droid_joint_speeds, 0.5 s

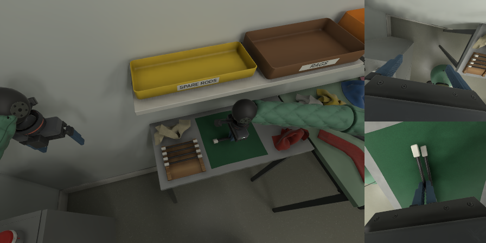R joints 88 37 -88 110 89 -92 -19, 716 -69 32, 0 0 -100, 100 3 0, 6. L joints 130 69 -117 96 104 -98 25, 728 562 239, 0 0 -100, 0 -100 0, 110. Torso joints 452. Base. Camera 417 211 748, 52 -9 -85, -21 -98 -3

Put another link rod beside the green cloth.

[-0.02, 0.01, -0.01, 0.00, -0.02, 0.01, -0.01, 1.00, 0.00, 0.00, 0.00, 0.00, 0.00, 0.00, 0.00, 0.00, 0.000, 0.000, 0.000, 0.000]
